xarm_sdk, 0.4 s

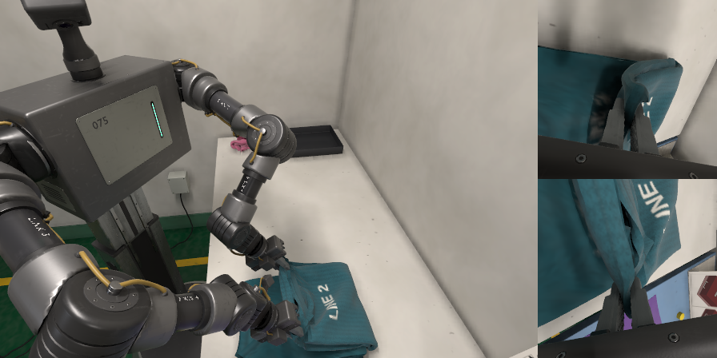R 599 -69 139, 45 33 -83, 68 48 56, 9. L 490 89 140, 46 33 -83, 68 48 56, 9. Base. Camera 701 -368 875, -38 69 -61, 89 46 -3
right.set_servo_cartesian([599.2, -69.3, 138.5, 145.9, -0.3, 125.6])
right.set_gripper_position(72)
left.set_servo_cartesian([490.5, 89.2, 140.2, 145.9, -0.2, 125.5])
left.set_gripper_position(67)
base.move(0.0, 0.0, 0.0)

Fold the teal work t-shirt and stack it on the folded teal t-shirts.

right.set_servo_cartesian([572.5, -88.3, 111.9, 148.1, -0.3, 125.5])
right.set_gripper_position(42)
left.set_servo_cartesian([464.0, 69.9, 113.5, 148.1, 0.1, 125.5])
left.set_gripper_position(45)
